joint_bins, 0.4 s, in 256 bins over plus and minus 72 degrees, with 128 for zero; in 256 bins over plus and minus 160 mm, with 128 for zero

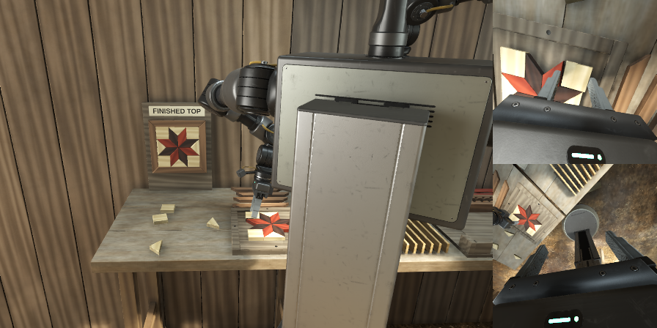R joints 131 0 -88 121 -68 36 -142, 317 12 453, 0 0 -100, 0 -100 0, 110. L joints 75 50 -114 104 -72 -11 84, 359 406 44, -24 12 -96, 85 51 -15, 53. Torso joints 862. Base. Camera -673 -91 654, 83 43 -35, 46 -89 2

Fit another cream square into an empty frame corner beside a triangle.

128 128 128 128 128 128 128 255 128 128 128 129 128 127 129 124 128 128 128 128
